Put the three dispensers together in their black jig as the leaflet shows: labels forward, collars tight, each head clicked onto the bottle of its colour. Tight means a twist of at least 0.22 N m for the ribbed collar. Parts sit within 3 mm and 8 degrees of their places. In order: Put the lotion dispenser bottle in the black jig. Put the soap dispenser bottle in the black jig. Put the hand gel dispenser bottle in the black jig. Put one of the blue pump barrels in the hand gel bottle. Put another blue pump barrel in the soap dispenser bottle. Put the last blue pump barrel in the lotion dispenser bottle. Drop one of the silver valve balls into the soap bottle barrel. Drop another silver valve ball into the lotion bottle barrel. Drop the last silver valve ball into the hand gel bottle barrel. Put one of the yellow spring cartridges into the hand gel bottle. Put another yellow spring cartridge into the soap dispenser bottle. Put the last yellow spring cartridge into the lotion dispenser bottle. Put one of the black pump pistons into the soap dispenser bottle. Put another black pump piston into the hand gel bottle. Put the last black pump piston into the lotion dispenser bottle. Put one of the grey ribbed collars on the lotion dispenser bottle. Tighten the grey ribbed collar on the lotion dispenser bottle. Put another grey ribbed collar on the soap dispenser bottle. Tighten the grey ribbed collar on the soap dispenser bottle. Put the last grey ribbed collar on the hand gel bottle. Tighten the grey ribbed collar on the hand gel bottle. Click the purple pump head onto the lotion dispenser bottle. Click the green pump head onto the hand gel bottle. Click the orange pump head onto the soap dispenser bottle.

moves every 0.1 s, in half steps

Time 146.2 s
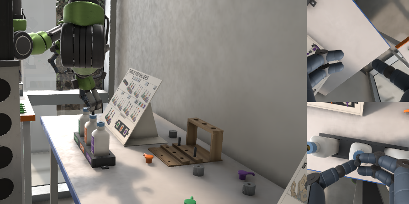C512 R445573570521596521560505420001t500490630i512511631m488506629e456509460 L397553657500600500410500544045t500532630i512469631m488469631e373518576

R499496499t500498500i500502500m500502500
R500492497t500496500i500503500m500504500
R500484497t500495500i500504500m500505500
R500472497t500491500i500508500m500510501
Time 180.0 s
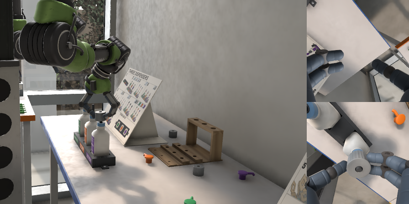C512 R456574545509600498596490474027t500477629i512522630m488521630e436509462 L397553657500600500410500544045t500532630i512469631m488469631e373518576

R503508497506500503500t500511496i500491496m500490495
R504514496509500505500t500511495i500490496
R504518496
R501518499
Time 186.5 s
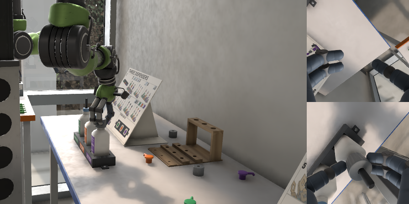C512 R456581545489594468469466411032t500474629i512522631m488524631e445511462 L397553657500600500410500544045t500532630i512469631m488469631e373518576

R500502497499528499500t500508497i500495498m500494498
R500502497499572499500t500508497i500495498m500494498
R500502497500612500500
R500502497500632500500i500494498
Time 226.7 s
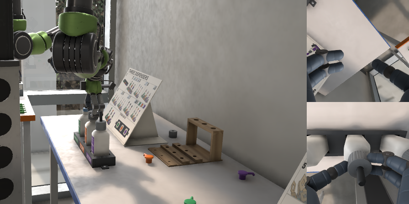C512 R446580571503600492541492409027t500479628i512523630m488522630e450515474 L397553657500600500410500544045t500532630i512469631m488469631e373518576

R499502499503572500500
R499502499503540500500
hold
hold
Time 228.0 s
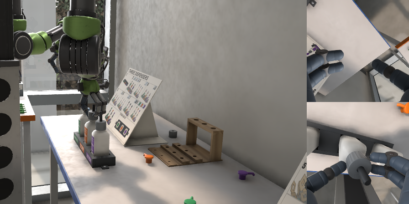C512 R446580570522596485573473438040t500471629i512529630m488528631e451516480 L397553658500600500410500544045t500532630i512469631m488469631e373518576

R497498500482360469500t500494501m500505500
R499498499489358476500
R500498497495358487500
R498500496498356496500
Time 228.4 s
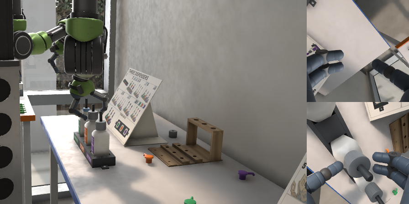C512 R447580570540592507591460513047t500467630i512531630m488532631e452517484 L397553658500600500410500544045t500532630i512469631m488469631e373518576

R500500497500356500500
R499500499499356501500
R499500499499356501500
R499500499499354501500
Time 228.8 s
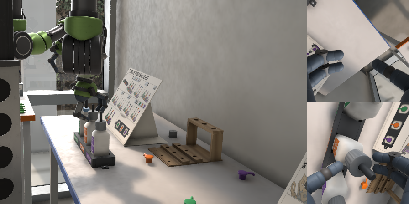C512 R447580571524592532558460571047t500467630i512531630m488532631e452516480 L397553657500600500410500544045t500532630i512469631m488469631e373518576

R499500499500354500500
R497498497499354499500
R497498497499356499500
R497498497499356499500
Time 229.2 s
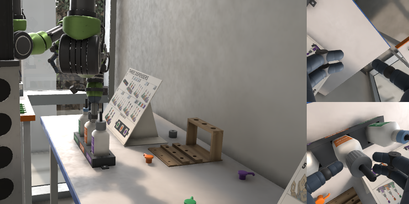C512 R446580571488592538475460588047t500467630i512531630m488532631e451516480 L397553657500600500410500544045t500532630i512469631m488469631e373518576

R500500497500356500500
R500500497500354500500
R500500497501354499500
R498500496500354497500
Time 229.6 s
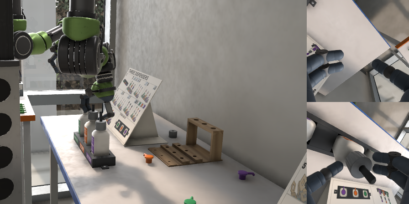C512 R445580571463591516417459539047t500467630i512531630m488532631e450517482 L397553658500600500410500544045t500532630i512469631m488469631e373518576

R500500497500354497500
R500498497500354497500
R500500497501354499500
R500500497501356499500
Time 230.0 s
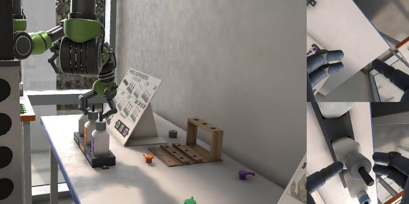C512 R445580570464592483416460463047t500467630i512531630m488532631e450517487 L397553658500600500410500544045t500532630i512469631m488469631e373518576

R500500497501356499500
R500498497500356500500
R499498499500360500500t500503500i500497500m500497500
R500500500501398501500t500505500i500495500m500495500
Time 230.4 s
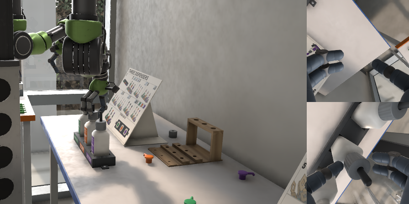C512 R446580570489591461471460413045t500469630i512530630m488531631e451518490 L397553658500600500410500544045t500532630i512469631m488469631e373518576

R500502500503444500500t500505500m500495500
Rt500505500i500495500m500495500
Rt500505500i500495500m500495500
Rt500505500i500495500m500495500
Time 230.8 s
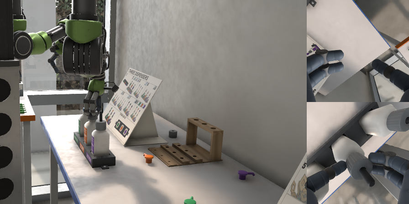C512 R446580570495592461485460409035t500474630i512525630m488526631e451518490 L397553658500600500410500544045t500532630i512469631m488469631e373518576

R500500497500500500500t500500499i500495500m500500499
Rt500504498i500498499m500497499
Rt500510495i500495497m500494497
Rt500513494i500494497m500491497
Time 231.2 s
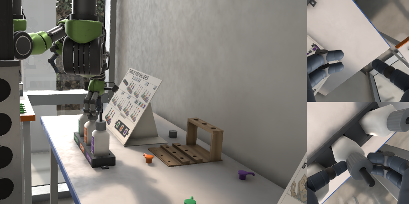C512 R446581570495592461485460409031t500476629i512523630m488524630e451518490 L397553658500600500410500544045t500532630i512469631m488469631e373518576

R500500497500520500500t500509496i500495498m500494498
R500500497500564500500i500494498m500493498
R501500496500604500500
R500500497500630500500
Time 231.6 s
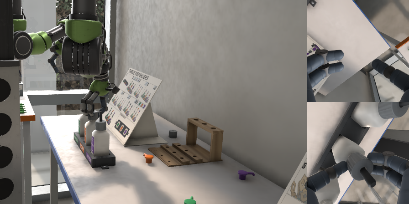C512 R446581570480592466451460422030t500476628i512523630m488524631e451517489 L397553658500600500410500544045t500532630i512469631m488469631e373518576

R500500497500638500500
R500500497500640500500
R500500497500640500500
R500500497499640499500
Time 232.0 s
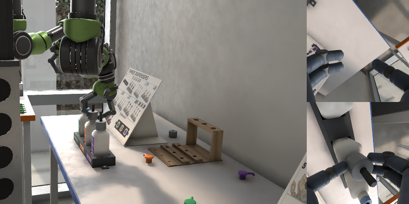C512 R445581570461592492410460482030t500476628i512523630m488524631e450517486 L397553658500600500410500544045t500532630i512469631m488469631e373518576

R501500499499640499500
R500500500500640500500
R501500499500640500500t500509497i500493497m500492497
R500500497500640500500
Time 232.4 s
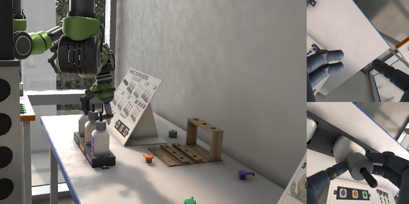C512 R445581571467592523426460554030t500476629i512523630m488524631e450516482 L397553658500600500410500544045t500532630i512469631m488469631e373518576

R500500497500640500500t500510496i500492497m500491496
R500500497499640501500
R500500497499640501500
R500500497499640501500
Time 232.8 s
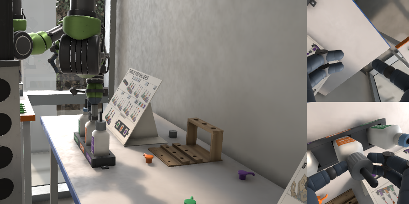C512 R446581571495592539489460591030t500476629i512523630m488524630e451516479 L397553657500600500410500544045t500532630i512469631m488469631e373518576

R500500497500640500500t500512495i500491496m500490496
R500500497500640500500
R500500497500640500500
R499500499501642501500t500511495
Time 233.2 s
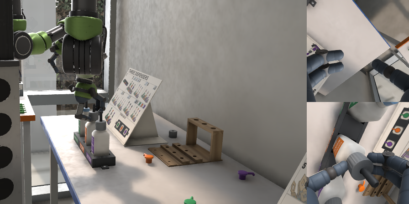C512 R446581571526592530559460570030t500477629i512523630m488524630e452516481 L397553657500600500410500544045t500532630i512469631m488469631e373518576

R500500500501642501500
R500500500501642501500
R500500500501640501500
R500500500503640500500
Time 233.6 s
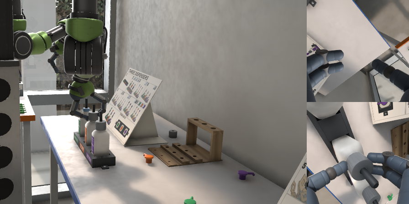C512 R447581571539592506591461513030t500477629i512523630m488524630e452517484 L397553658500600500410500544045t500532630i512469631m488469631e373518576

R501500499501640499500
R501500499501642499500
R501500499501642499500
R501502499501640499500
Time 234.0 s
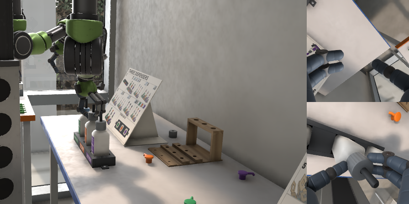C512 R447581570528592472565460435030t500477628i512523630m488524631e452517488 L397553658500600500410500544045t500532630i512469631m488469631e373518576

R500500500501620499500t500506498i500495498m500494498
R499498499501576499500t500501500i500499500m500499500
R500498497501514499500t500499500i500501500m500501500
R498498496500448497500t500498500i500503500m500503500
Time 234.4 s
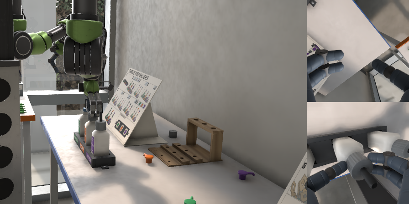C512 R446581570516592464537461416033t500475629i512524630m488525631e451517489 L397553658500600500410500544045t500532630i512469631m488469631e373518576

R498498496500398497500t500497500i500504500m500504500
R498496496500372500500t500494500i500506500m500506500
R499496499500362500500t500493500i500505500m500505499
R499498499501360501500m500503499
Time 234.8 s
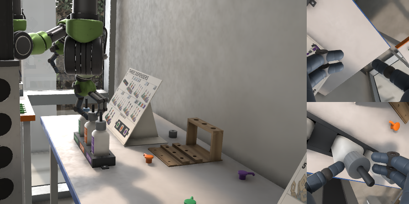C512 R447581570537592484583460461045t500468629i512530631m488531631e452517487 L397553658500600500410500544045t500532630i512469631m488469631e373518576

R499500499500360500500t500498501
R499500499499360501500
R499498499499360501500
R497500497499360501500
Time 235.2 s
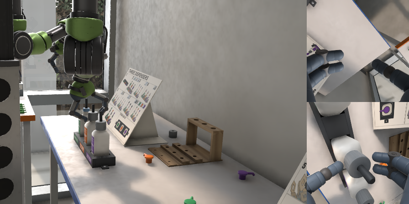C512 R447581571537592516585460535047t500467630i512531631m488532630e453517483 L397553657500600500410500544045t500532630i512469631m488469631e373518576

R499498499500360500500
R499500499500360500500
R500500497500360500500
R497500497499360501500
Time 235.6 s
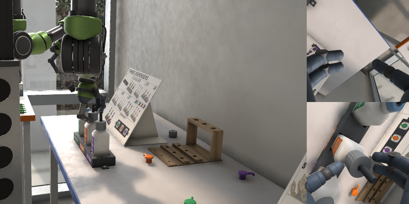C512 R447581571513592538532460586047t500467630i512531631m488532630e452516480 L397553657500600500410500544045t500532630i512469631m488469631e373518576

R498500496499360499500
R497500497499360499500
R500500497499360499500
R499498499499360499500
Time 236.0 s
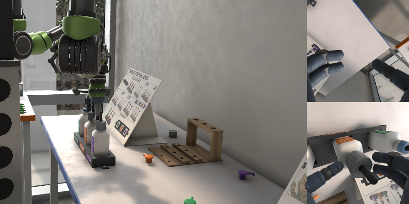C512 R446581571481592535458460582047t500467630i512531631m488532630e451516480 L397553657500600500410500544045t500532630i512469631m488469631e373518576

R500498497499360499500
R500498497500360500500
R500500497500360500500
R500500497501360499500
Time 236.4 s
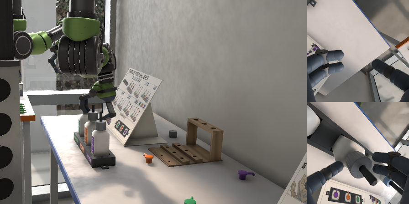C512 R445581571461591510412459525047t500467630i512531631m488532630e450517483 L397553658500600500410500544045t500532630i512469631m488469631e373518576

R500500497501360499500
R500500497501360499500
R499498499501360499500
R499498499501360499500
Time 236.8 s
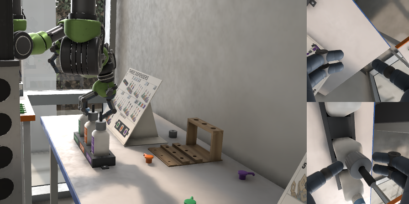C512 R445581570464591482417460460047t500467630i512531631m488532630e450517487 L397553658500600500410500544045t500532630i512469631m488469631e373518576

R500500497501360499500
R500500497501360499500
R500500500501380499500t500505500i500495500m500495500
R500500500503424500500
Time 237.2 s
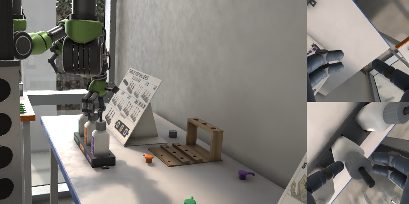C512 R446581570491592461477460411042t500470630i512529631m488530630e451518490 L397553658500600500410500544045t500532630i512469631m488469631e373518576

R501500499501464501500t500505500i500495500m500495500
Rt500505500i500495500m500495500
R500500497t500505500i500495500m500495500
Rt500500499i500495500m500498500
